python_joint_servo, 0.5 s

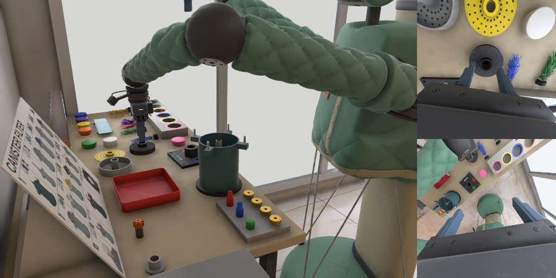R joints 127 40 -88 107 -55 105 -104, 609 -125 458, 0 1 -100, -9 -100 -1, 110. L joints 110 16 -115 93 109 -71 80, 783 -75 55, 0 0 -100, 18 -98 0, 48. Torso joints 465. Base. Camera 674 1056 481, -10 -92 -37, -99 11 -1
right.servo_j([2.221, 0.707, -1.541, 1.864, -0.961, 1.833, -1.807])
right.gripper.move(0.110)
left.servo_j([1.921, 0.282, -2.003, 1.623, 1.899, -1.235, 1.391])
left.gripper.move(0.048)
torso.move(0.465)
base.move(0.000, 0.000, 0.000)

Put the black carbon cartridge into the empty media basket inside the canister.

left.servo_j([1.894, 0.282, -2.013, 1.625, 1.872, -1.216, 1.399])
